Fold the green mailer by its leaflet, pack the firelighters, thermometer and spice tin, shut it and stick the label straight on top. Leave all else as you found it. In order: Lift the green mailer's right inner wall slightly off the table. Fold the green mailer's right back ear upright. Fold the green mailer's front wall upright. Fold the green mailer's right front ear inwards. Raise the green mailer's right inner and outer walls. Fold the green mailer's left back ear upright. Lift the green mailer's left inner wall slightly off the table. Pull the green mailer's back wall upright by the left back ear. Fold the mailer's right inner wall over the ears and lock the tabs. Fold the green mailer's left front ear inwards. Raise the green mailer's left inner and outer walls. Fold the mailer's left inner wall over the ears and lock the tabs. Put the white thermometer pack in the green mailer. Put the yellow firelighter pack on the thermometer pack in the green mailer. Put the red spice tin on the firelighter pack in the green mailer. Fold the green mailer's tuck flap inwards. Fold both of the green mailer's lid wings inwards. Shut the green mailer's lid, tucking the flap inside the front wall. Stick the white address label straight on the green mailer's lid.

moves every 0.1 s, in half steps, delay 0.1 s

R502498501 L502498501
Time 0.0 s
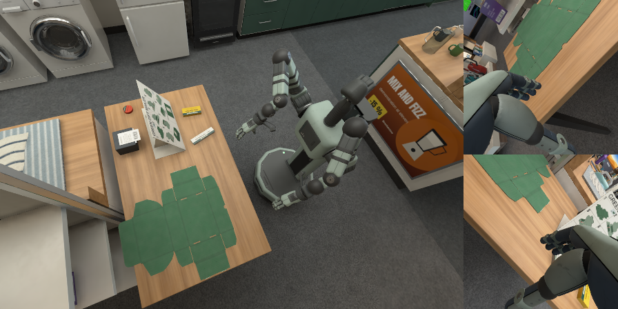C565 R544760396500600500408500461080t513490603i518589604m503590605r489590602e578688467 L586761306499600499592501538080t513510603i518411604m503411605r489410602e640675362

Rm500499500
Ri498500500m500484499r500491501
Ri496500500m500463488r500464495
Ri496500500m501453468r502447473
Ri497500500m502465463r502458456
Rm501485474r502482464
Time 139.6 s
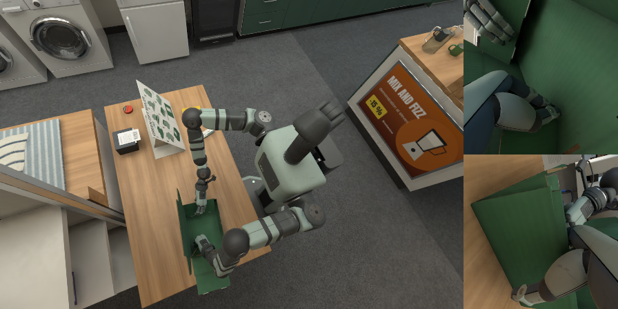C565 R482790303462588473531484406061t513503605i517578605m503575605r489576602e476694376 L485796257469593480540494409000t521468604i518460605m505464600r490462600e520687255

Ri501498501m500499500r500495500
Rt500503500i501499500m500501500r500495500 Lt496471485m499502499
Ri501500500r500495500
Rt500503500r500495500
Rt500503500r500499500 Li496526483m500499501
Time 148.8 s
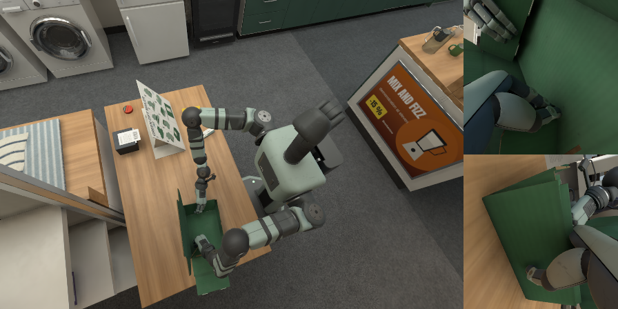C565 R481791305462589474531485406029t514535601i518578607m503575605r490576602e476694377 L484796256468593480540494409000t521468605i518460605m504465600r490462600e520687255

Rt503523488i499483499m500495499r500495500
Rt503524488r500498500
Ri499484499m500495499r500502500
Rt503524487i499483499
Rr500500499
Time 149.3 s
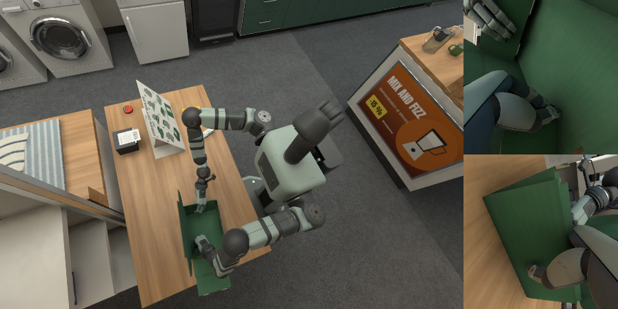C565 R481791304462589473531485406026t514536602i518576606m503573605r490574602e476694377 L484796256469593480540494409000t522468605i518460605m504465600r490462600e520687255

Ri499484499r500495500
R502494494t501515493i500490500m500497500r500497500
R501490496t500503499i500498500m500499500r500501500
R501486496t500499500i500501500m500501500r500504500
Rr500504500
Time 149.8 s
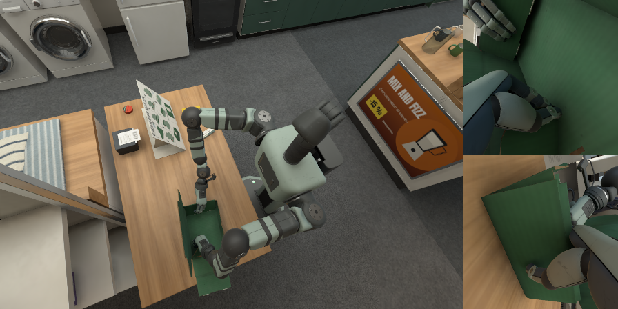C565 R481790304462589473531485406030t514533603i518577606m503574605r490573602e476694378 L485796256468593480540494409000t522468604i518460605m504465600r490462600e520686255

Rt500501499i500500501m500501500r500503500
R501498498t499502499i500500501m500501500r500503500
R501498496t499499499i500502501m500504500r500505500
R502498494t499491500i500506499m500505500r500505500
R505498493t499484500i500507498r500503500
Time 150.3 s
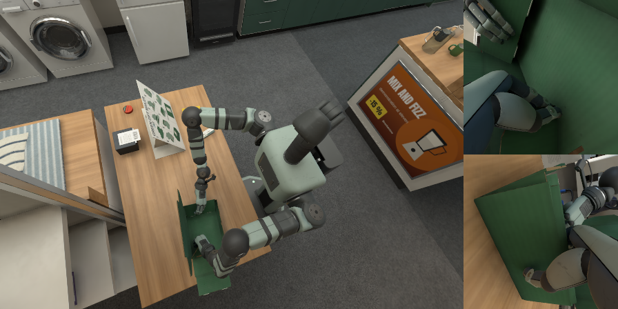C565 R481790303462589473531484406039t514528603i518582606m503577605r490578602e476693377 L485796256469593480540494409000t522468604i518460605m504465600r490462600e520687255

R505500493t499479500i500506498m500501500r500499500
Ri500504498
R501500498t500492501i500501500r500498500
Rt500498501i500499501m501499501r500498500
Ri500497502m501498501r500497500
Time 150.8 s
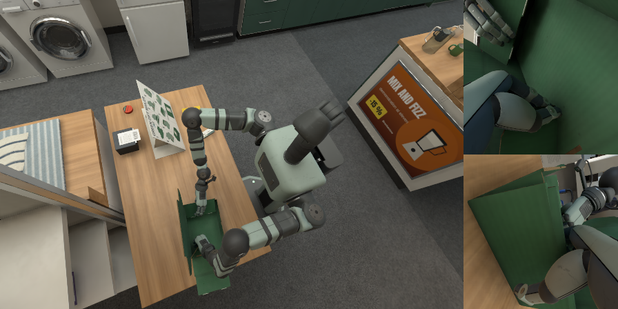C565 R482790302462589473531484406065t513507604i518589604m503580605r490578602e476693376 L485796257469593480540494409000t522468604i518460605m504465600r490462600e520687255

R502500501i500496501r500497500
Ri500498500m500499500r500499500
R501502503t500503500i500502500m500501500r500497500
R500504506t500504500r500495500
R501504507r500495500
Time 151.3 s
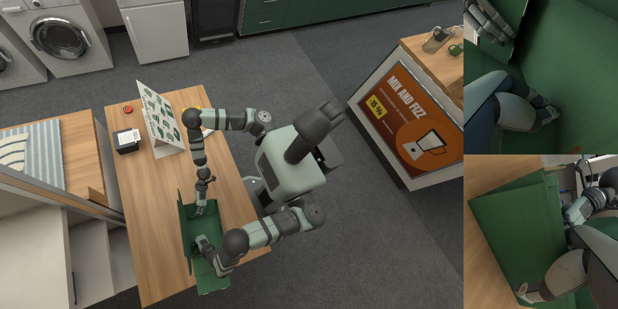C565 R482790302462589473531484406062t513509605i518586605m504580606r490573602e476694376 L485796257469593480540494409000t522468604i518460605m504465600r490462600e520687255

Rt500504500r500495500
Rr500501500
Rt500503500r500501500
Rt500503500
R500500500
Rt500502500m500500499
R502500501t500502500
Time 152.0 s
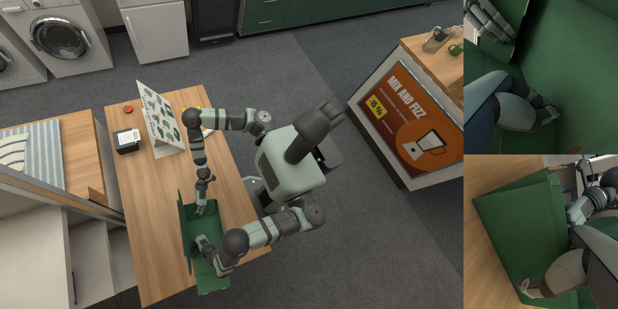C565 R482790303462589473531484406056t513515605i518587605m503581605r489573602e476694377 L485796257469593480540494409000t522468604i518460605m504465600r490462600e520687255

Rt500502500
R502500501502500501500t500502500
Rt500502500m500500501
R502500501t500502500
Rt500502500
R502502501
Rt500502500
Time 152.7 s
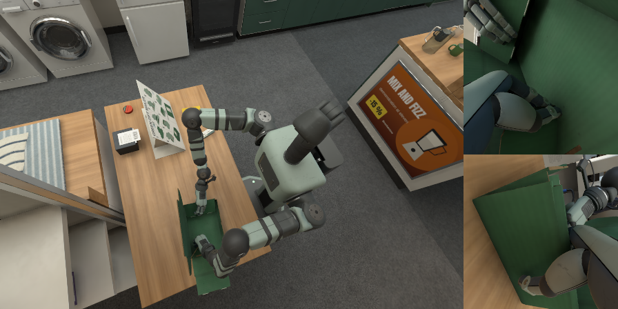C565 R482790303462589473531485406054t513518605i518587605m503582605r489573602e476694376 L485796257469593480540494409000t522468604i518460605m504465600r490462600e520687255

Lt494471486
Rt499502500
Rt499502500
Rt500502500
Rt500502500
Rt500502500
Rt500499500i500498501r500504500
Rt501512496i500489502m500496500r500505500
Rt503525491i500481503m500491500
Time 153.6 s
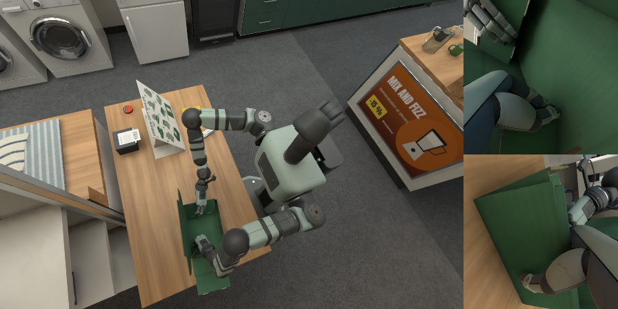C565 R482791303462589473531485406048t513522604i518585606m503581606r489576602e476694376 L485796257469593480540494409000t521468605i518460605m504465600r490462600e520687255

Rt504531486i499478502m500489499r500501500
Rr500496500
Rt502523489i499484499m500493499r500495500
Ri500484498r500495500
Rt501522489m500495499r500495500
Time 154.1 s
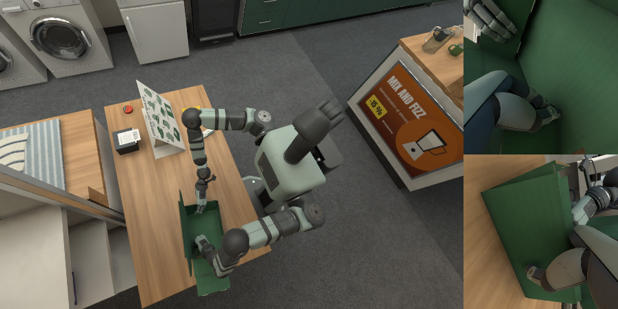C565 R482791304462589474531486406024t514534602i517572607m503570605r489573602e476694376 L484796256469593480540494409000t521469605i518460605m504465600r490462600e520686255

Rt501523488i500486497m500495499r500495500
Rt501524488i500485498r500495500
Rm500495499r500495500
Rr500501500
Rr500503500
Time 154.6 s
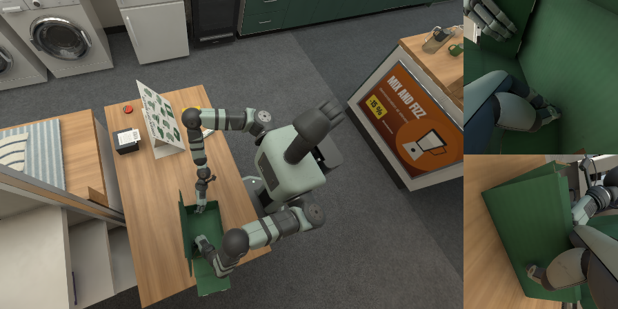C565 R482791304462589474530486406022t514535602i518570606m503568604r489567602e476694376 L485796256469593480540494409000t521469605i517461605m504465600r490462600e520686255

Rt501523488
Rt501521490i499487499
R502492494t500510496i500494500m500498500r500499500
R500488494t500500499i501500500m500501500
R500488496t500500499i500501500r500499500
Rt500500499m500501500r500501500
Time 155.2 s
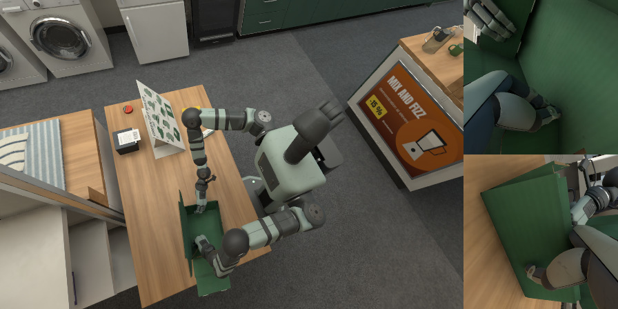C565 R481790303462589474531486406027t515532603i518572606m503570605r489569602e476693376 L485796256469593480540494409000t521469605i517461605m504465600r490462600e520686255

Ri499500500m500501500r500502500 Li496525483
R501498498t499501499i500501500m500502500r500503500
R501498496t499497500i500504500m500505500r500504500
R504498495t498489501i500504500
R504498495t498483501i500504499m500502500r500501500
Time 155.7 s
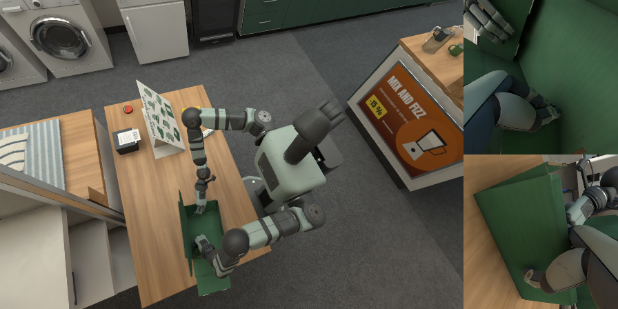C565 R481790303462589473531485406035t515527603i518576606m503573605r489572602e476693376 L485796256469593480540494409000t521469605i518460605m504465600r490462600e520686255

R504500495t498482500r500498500
Rt499489500i500503499m500498500
Rt500497500i500501500m500495500r500496500
Rt500502501i500497501m500500501r500499500
Rt501509500i500493501m500498500r500501500
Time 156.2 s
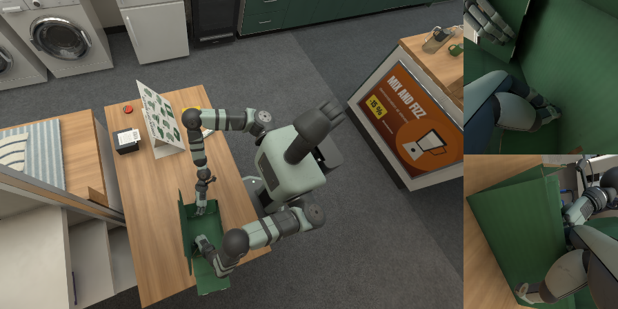C565 R482790302462589473531485406056t512509604i518581605m503574605r489570602e476693375 L485796257469593480540494409000t521468605i518460605m504465600r490462600e520686255

hold
Rr500501500
R500502504t500504499i500495500m500497500r500498500
R500504506497498501500t500505499i500494500r500497500
Rm500497500
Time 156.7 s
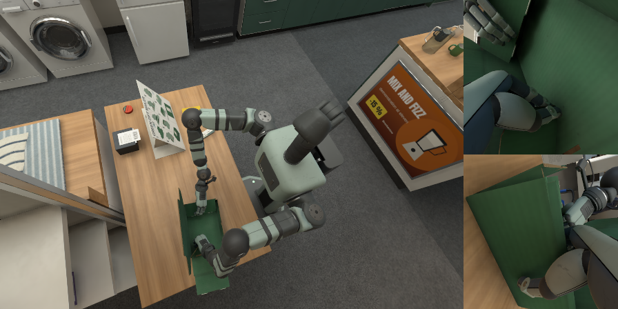C565 R482790302462589473531485406044t513517604i517576605m503571605r489570602e476694376 L485796257469593480540494409000t521468605i518460605m504464600r490462600e520687255

R501500503500500500500t500504500i500495500m500497500r500498500
Rt500505500i500494500m500496500r500498500
Rt500506499i500493500r500498500
Rt500508499i500493500m500496500r500497500
R500500500t501510498i500493500m500496500r500497500
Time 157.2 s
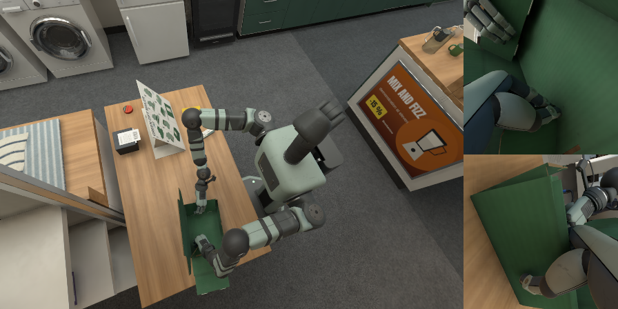C565 R482790302462588473531484406036t513520604i517571605m503568605r489567602e476694376 L485796257469593480540494409000t521468605i518460605m504464600r490462600e520687255

Rt501512497i500493499m500496499r500497500
Rt501513497i500493499m500496499r500497500
Rt501514496i500493499m500496499r500497500
Rt501514496i500493499m500496499r500497500
Rt501514496i500492499m500495500
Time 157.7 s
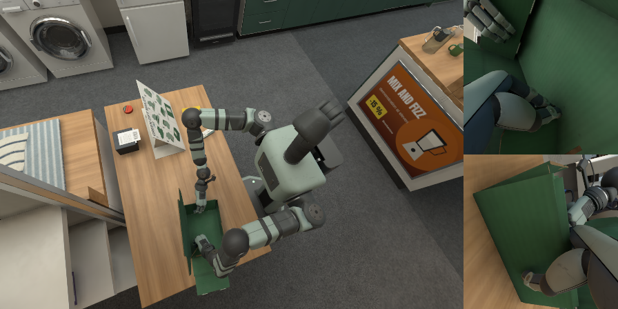C565 R481791303462589473531485406026t514525603i518566605m503563604r489562602e476694376 L485796257469593480540494409000t521468605i518460605m504465600r490462600e520687255

R503498497t501515495i500491499r500498500
Rt501516495m500495499
Rt501518494i499491499m500494499r500498500
Rt501519493i499490498m500494498
R501498496t502520492i499489498m500493498r500498500
